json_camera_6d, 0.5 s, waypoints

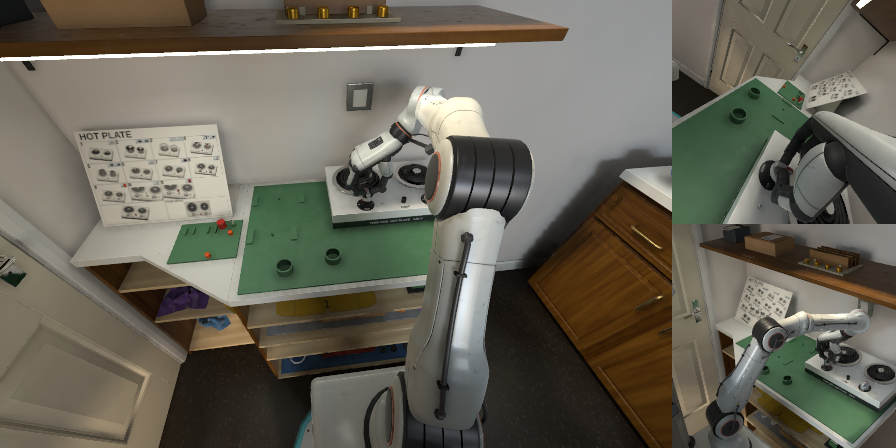R 94 -90 803, -1 70 71, -99 8 -9, 0, tips 24 50 154, 27 76 156, 9 64 89, -15 60 79, -31 60 72. Base. Head -7 46. Camera 631, 0 -70 -72
{"arm": {"position": [0.094, -0.090, 0.803], "rotation": [0.120, 0.710, -0.694, -0.993, 0.078, -0.092], "gripper": 0.000, "thumb": [0.024, 0.050, 0.154], "index": [0.027, 0.076, 0.156], "middle": [0.009, 0.064, 0.089], "ring": [-0.015, 0.060, 0.079], "little": [-0.031, 0.060, 0.072]}, "base": [0.000, 0.000, 0.000], "head": [-0.120, 0.800]}

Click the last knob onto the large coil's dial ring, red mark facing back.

{"arm": {"position": [0.093, -0.086, 0.806], "rotation": [0.120, 0.706, -0.698, -0.993, 0.085, -0.085], "gripper": 0.000, "thumb": [0.025, 0.055, 0.152], "index": [0.027, 0.071, 0.154], "middle": [0.009, 0.064, 0.089], "ring": [-0.015, 0.061, 0.079], "little": [-0.030, 0.059, 0.072]}, "base": [0.000, 0.000, 0.000], "head": [-0.120, 0.800]}
